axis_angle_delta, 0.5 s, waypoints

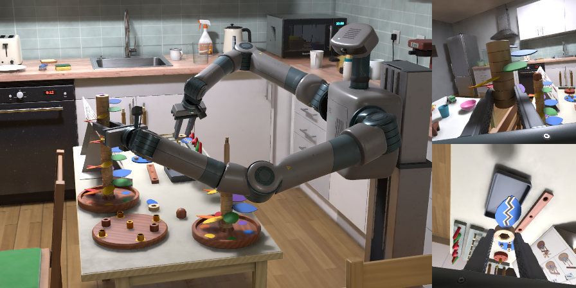R 616 -464 190, 16 -51 -84, 95 30 0, 39. L 916 58 379, 48 -88 0, -88 -48 0, 39. Base. Camera 867 1934 868, -16 -95 -29, -99 16 0

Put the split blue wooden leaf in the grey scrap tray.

right position: 0.8 -6.2 -11.0; rotation: -0.03 0.00 -1.00 10.3; gripper: 2.8
left position: 0.0 0.0 0.0; rotation: -0.93 -0.28 -0.23 0.1; gripper: 2.7
base: 0.0 0.0 0.0
